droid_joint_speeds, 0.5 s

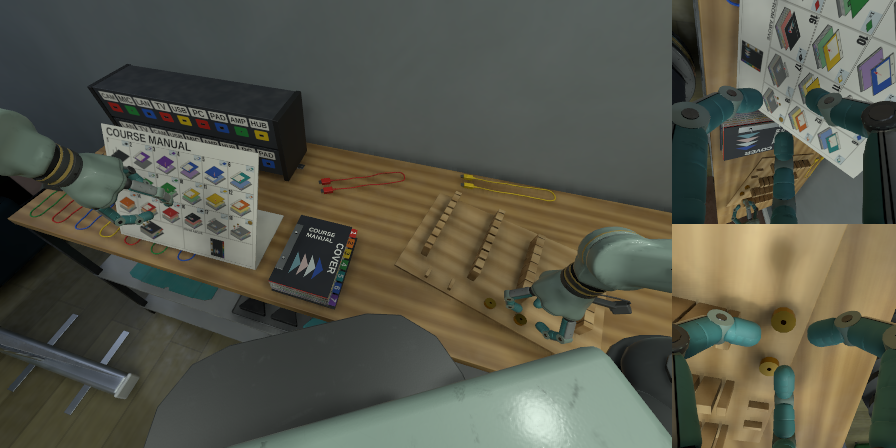R joints 64 100 -104 128 85 -67 -64, 210 -475 56, 0 0 -100, -46 89 0, 40, tips 0 -28 133, 24 14 132, -24 14 132. L joints 83 58 -80 105 -115 80 35, 546 253 235, 30 -33 -89, 94 25 23, 40, tips 0 28 147, 24 -14 146, -24 -14 146. Torso joints 420. Base. Head -13 52. Camera 97 -18 648, 60 -14 -79, -23 -97 0

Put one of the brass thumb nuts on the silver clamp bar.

[-0.07, -0.12, -0.11, -0.10, -0.18, 0.18, 0.04, 0.72, 0.000, 0.000, 0.000, 0.000, 0.000, 0.000, 0.000, 0.000, 0.000, 0.00, 0.00, 0.00, 0.00, 0.00, 0.00, 0.00, 0.72, 0.000, 0.000, 0.000, 0.000, 0.000, 0.000, 0.000, 0.000, 0.000, 0.000, 0.000, 0.000, 0.000, 0.00, 0.00]
